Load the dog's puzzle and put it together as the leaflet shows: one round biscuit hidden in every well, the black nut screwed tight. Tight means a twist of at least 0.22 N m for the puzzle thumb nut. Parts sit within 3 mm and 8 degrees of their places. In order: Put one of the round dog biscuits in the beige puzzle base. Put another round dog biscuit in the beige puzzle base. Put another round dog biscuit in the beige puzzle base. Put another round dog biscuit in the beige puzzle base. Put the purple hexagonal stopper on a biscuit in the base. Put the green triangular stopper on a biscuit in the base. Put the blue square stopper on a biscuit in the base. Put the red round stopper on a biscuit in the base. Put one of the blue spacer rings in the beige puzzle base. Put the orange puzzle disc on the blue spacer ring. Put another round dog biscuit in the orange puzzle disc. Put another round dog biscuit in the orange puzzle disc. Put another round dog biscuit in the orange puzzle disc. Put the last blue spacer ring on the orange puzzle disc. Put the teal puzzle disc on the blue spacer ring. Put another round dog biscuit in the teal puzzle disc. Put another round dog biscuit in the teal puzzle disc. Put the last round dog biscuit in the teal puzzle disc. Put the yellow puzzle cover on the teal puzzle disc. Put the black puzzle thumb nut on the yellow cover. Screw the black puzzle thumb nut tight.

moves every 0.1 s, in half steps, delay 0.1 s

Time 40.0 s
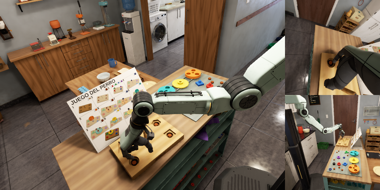C537 R478656347530595503405531490046t519511648i520601649m508552589r487549579e574597359

hold
R500484502
R504468503500502500500
R512452513500504502500
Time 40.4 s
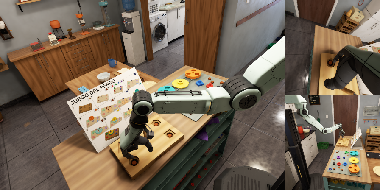C537 R478654347531595503405531490046t519511648i520601649m508552589r487549579e574597359

R523444523498506502500t501500499i500498497
R542448541499510504500t501504493i500495491
R555458555497514504500t501508485i501493486
R569476568497516504500t502510482i502492485
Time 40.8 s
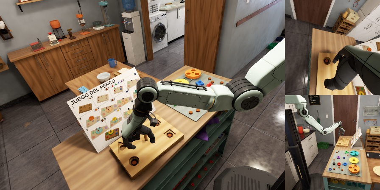C537 R483643353528596501404528494042t520513646i520597645m508552589r487549579e579601362

R576492577497518506500t502509488i502492491
R581506578497520508500t501509495i501491497
R581516578497520508500t500503499i500496500
R581524578497520506500t500502500i500496500
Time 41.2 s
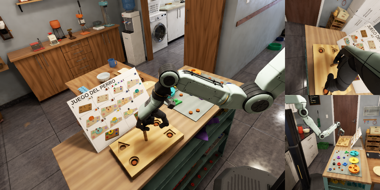C537 R496640366522597496403522505026t522525629i522587631m508552589r487549579e596611368

R578528577497520506500t500502500i500499499
R576530577499518508500t500501499i501494498m500500499r500500499
R578532577501518508500i500499500m500501500r500500501
R578532575499520508500t500501500r500500501
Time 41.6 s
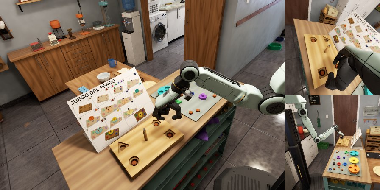C537 R513645382514599490403515520019t522529629i523582630m508552589r487549579e616619370

R578532573499520508500t500504499i500498499m500500499r500500499
R578532575501520508500t500501500i500501500m500500501r500499500
R576532575501520508500t500501500r500500501
R574534571501518508500r500500501
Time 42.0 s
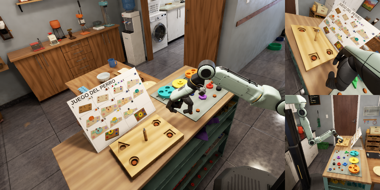C537 R530652399505599488406509533016t522531628i523580629m508552589r487549579e634622368

R573536569503518508500
R562536559503516508500
R546534545503512506500i500499500
R528530527502508502500
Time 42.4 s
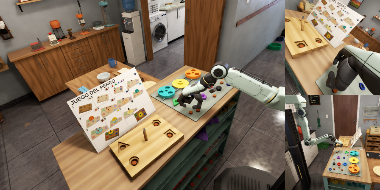C537 R546659414496599488411502546017t522531628i523582630m508553590r487548580e646622361

R514524512
R504514503
R500504502
hold
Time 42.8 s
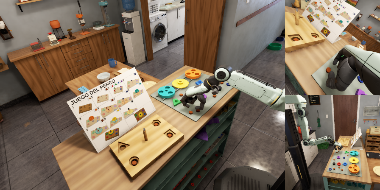C537 R552665419494599489414501551017t522531628i523581630m508553590r487548580e648622359

hold
R490510499
R484520500
R488530500t500502500i500498500m500500498r500500498
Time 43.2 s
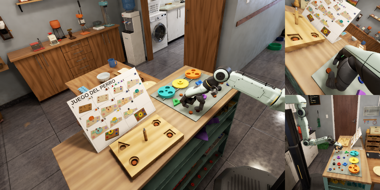C537 R550667420494599489414500551017t522531628i523581630m508553590r487548580e647622359

R496534501t500501500i500499500m500500499r500500499
R502528500t500504500i500496500r500500501
R502516500t500504500i500495500m500500501r500500501
R500508498
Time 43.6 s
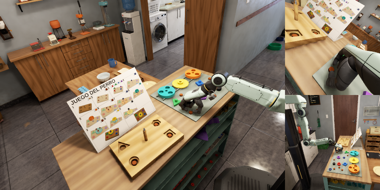C537 R549673420494599489414501550012t522534628i523578630m508553589r487548580e647622360

Rt500502500i500495500
R500500500t500502500i500495500
Rt500502500i501495500
Rt500499499i500499499
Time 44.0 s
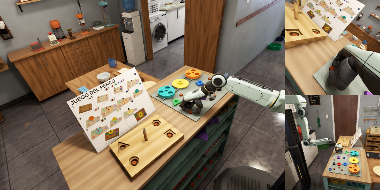C537 R549674419494599489414500551007t522537629i524573631m508553589r487548580e647622360

Rt500500499m500500497r500500497
Rt500502499i500498499m500499496r500500496
Rm500500496
Rm500500497r500501497
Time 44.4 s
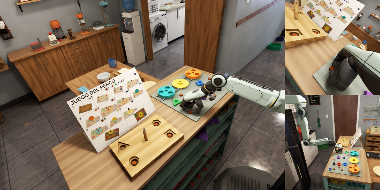C537 R549673420494599489414500551006t522537628i524572630m508552586r487548577e647622360

Rm500501497
R500500500m500500498r500501498
R498488498
R491474495
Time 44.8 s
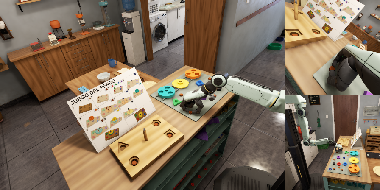C537 R549673419494599489414501551006t522537628i524572630m508553583r487550574e647622360

R474464485
R452460474500498500500
R431460462500496500500
R416460456500496500500
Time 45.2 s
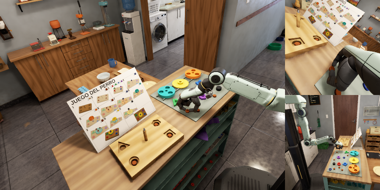C537 R542665415494599490413500550006t522537628i524572630m508553583r487550574e645622362

R409464451500494500500
R409466449
R409468449498496502500
R409466449498494502500
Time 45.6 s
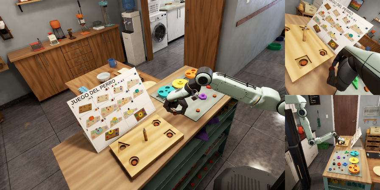C537 R522658405495599490412500547006t522537628i524572630m508553583r487550574e633622368

R409468449498494500500
R409468451500494500500
R409468449
R409470449500496502500
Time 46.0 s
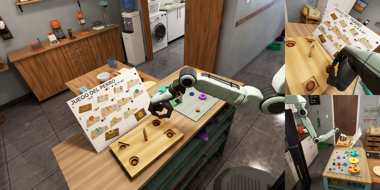C537 R504652395496599489410501543006t522537628i524572630m508553583r487550574e616619371

R407472449498494502500
R407476449498494502500
R407484447500496502500
R407492447500496502500
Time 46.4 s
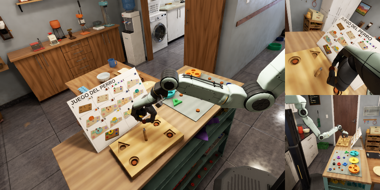C537 R481645382496599489408501540006t522537628i524572630m508553583r487550574e597612370

R407504449500496502500
R413516453500496502500
R428534461500496502500
R442552471
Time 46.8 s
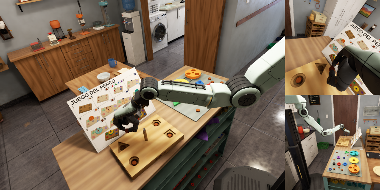C537 R461647371497599489407501537006t522537628i524572630m508553583r487550574e580602367

R459560479501498504500
R476560487
R489552495
R498536500498500502500
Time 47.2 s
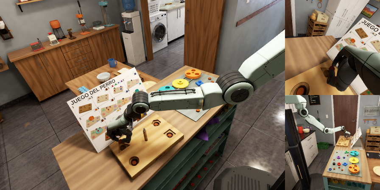C537 R453660367497599489406501535006t522537628i524572630m508553583r487550574e571594365

R500520502
hold
hold
hold
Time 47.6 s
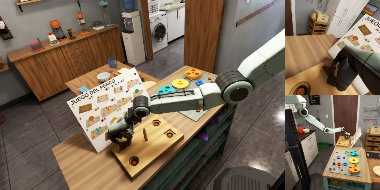C537 R453663367496599488406500535006t522537628i524572630m508553583r487550574e570593366

R500508502
R501514504
R501520504
R500522502
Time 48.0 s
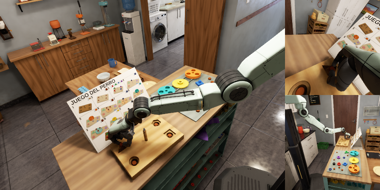C537 R453665367496599488406500535006t522537628i524572630m508553583r487550574e570593366

R502518500
R500510500
R500504500
R500502500t500501500
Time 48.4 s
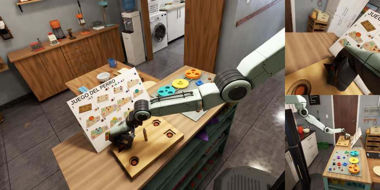C537 R453669367496599488406500535006t522537628i524572630m508553583r487550574e569592366

Ri500499500
Rt500499500i500501500
hold
Rt500499500i500502500
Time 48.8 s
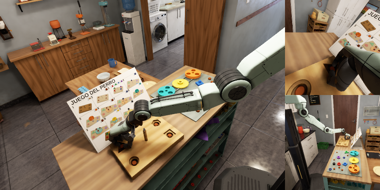C537 R453669367496599488407500535007t522536629i524572630m508553583r487550574e569592366

Rt500498500
Rt500497500i499504501
Rt500496500i499506501
Rt500498500i499507501
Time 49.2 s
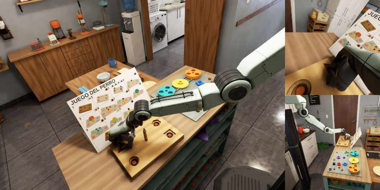C537 R453669367495599488407500535011t522534628i524574630m508553583r487550574e569592366

hold
Rt500501500
hold
hold
R502488500502500498500t500496500i498508500m500500503r500499503
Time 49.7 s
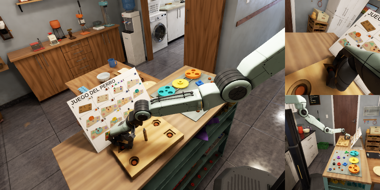C537 R453669367495599488406500535014t522533628i523579630m508553583r487550574e569592366

R504474499501500494500t500493500i498512500m500500505r500499504
R508468497501498490500t500491502i499511500m500500505r500499504
R514470496500498484500t498490506i498508506r500500503
R516474496499500480500t497490512i498507512m500500502r500500502
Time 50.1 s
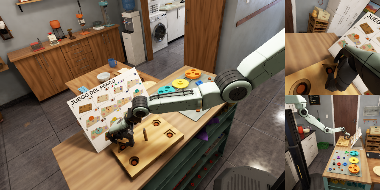C537 R455664367501599489406505535029t522524630i522592631m508552588r487548578e569592366

R516478496499500478500t498490515i498507516
R518482496499498478500t500492512i500501510
R518484496501498478500i500502505
R518488496501498480500t500496502
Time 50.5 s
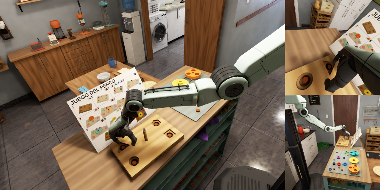C537 R459659366517598489408520534045t520512647i520599648m508552589r487549579e565588365

R514490496500498482500
R512494496500500488500t500501500
R506496499501500492500
R504506499t500501500
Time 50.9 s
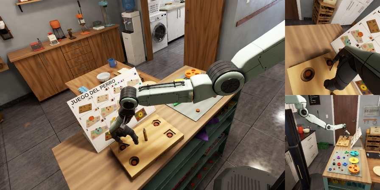C537 R462657366527596489411529534048t519510648i519601649m508552589r487549579e561582365

R500512500
R500524500
R500528500
R500522500
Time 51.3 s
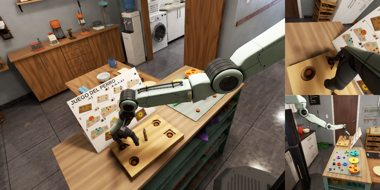C537 R463661365529595489411531534047t519511648i519601649m508552589r487549579e559580365

R500514500
hold
R502506500
R500506498
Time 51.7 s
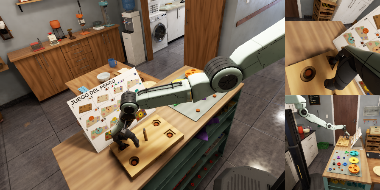C537 R462663366529595489411530534046t519511648i519600649m508552589r487549579e558579365

R499506494i500502500
R501504492
R501504494i500503500
R501504496
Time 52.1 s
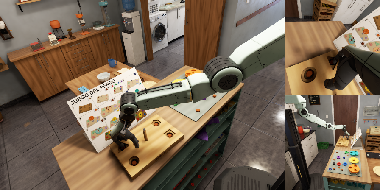C537 R462663365528595490411530534046t519511648i519600649m508552589r487549579e558578364

Ri501503500
R502498500i501503501
R502490500
R502478500
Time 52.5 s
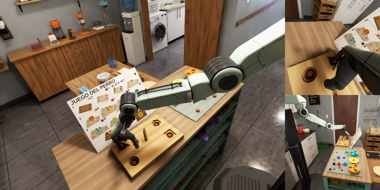C537 R462663364529595489411531534047t519511648i520602649m508552589r487549579e558578364

R502468500i500499500
R502468502i499498499
R500476502
R500486500i500499500
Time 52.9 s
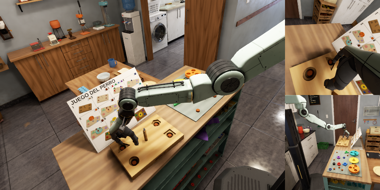C537 R462657364529595489411530534047t519511648i519601649m508552589r487549579e560581364

hold
hold
hold
R498502500500490500500
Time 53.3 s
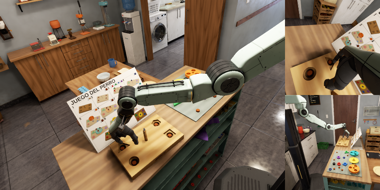C537 R462656364529595489411531534047t519511648i520601649m508552589r487549579e560581364

R496506501500480500500
R496506502500478500500
R496506501498480500500
R498510500498486500500
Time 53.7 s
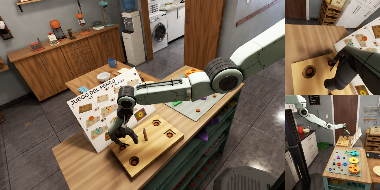C537 R462657364530595493407531521047t519511648i520601649m508552589r487549579e559580365

R500516500
R502524500
R500528500
R500522500
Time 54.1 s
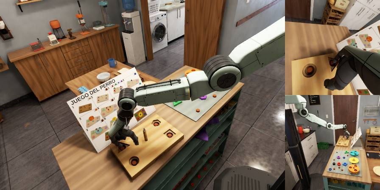C537 R462661364531595494407531517047t519511648i520601649m508552589r487549579e557578366

R500514500
hold
hold
R502504502i500502500
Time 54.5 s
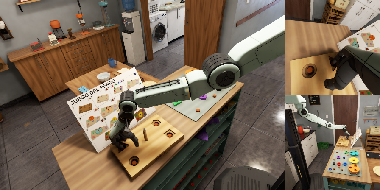C537 R462663364530595494406531517046t519511648i520600649m508552589r487549579e556576366

R502504504
R504504503
R504504503i499503500
R504504503
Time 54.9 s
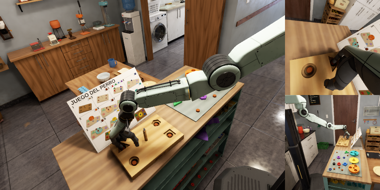C537 R462663365530595494406530517046t519511648i520600649m508552589r487549579e557577366

R504502503
R504498501
R502490500
R500476500
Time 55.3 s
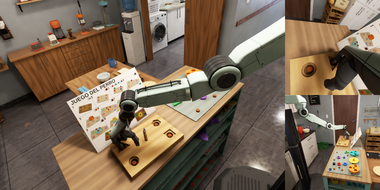C537 R462663365530595494406531517047t519511648i519602649m508552589r487549579e558578366

R500466500i500499500
R502468500
R502476500
R500488500
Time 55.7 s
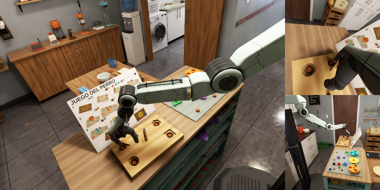C537 R462656365530595494406531517047t519511648i519602649m508552589r487549579e559581366

hold
hold
hold
R502484502
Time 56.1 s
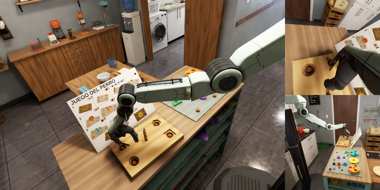C537 R462656365530595494407531517047t519511648i519601649m508552589r487549579e559581366

R507468505
R518456514500502502500
R529450522
R540456531502502502500t500503496i500496494
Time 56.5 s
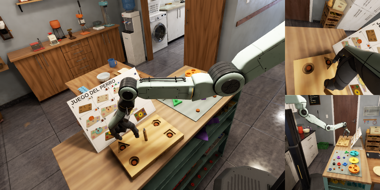C537 R464649366529595494406530518047t519511648i519601649m508552589r487549579e562585366

R551470538502502504500t501507489i501492488
R560482543501502504500t502510483i502491484
R567488550500504502500t502509486i502492488
R581496562501504504500t502509492i502492494
